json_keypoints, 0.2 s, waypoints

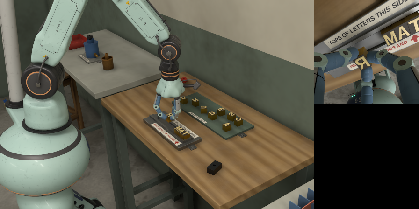R 326 -206 69, -3 3 -100, -87 -49 1, 18, tips 0 -22 146, 8 4 145, -18 11 146. Base. Camera -289 -1203 756, 43 76 -48, 85 -53 -8
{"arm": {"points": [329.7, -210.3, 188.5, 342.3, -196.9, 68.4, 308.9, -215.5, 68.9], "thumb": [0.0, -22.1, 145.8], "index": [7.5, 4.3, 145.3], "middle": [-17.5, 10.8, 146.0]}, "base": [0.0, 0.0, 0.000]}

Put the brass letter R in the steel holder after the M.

{"arm": {"points": [329.6, -209.2, 185.6, 335.8, -200.4, 65.5, 315.2, -211.9, 65.9], "thumb": [0.0, -16.5, 143.8], "index": [3.5, 1.3, 142.3], "middle": [-10.5, 4.7, 142.0]}, "base": [0.1, 0.3, 0.000]}
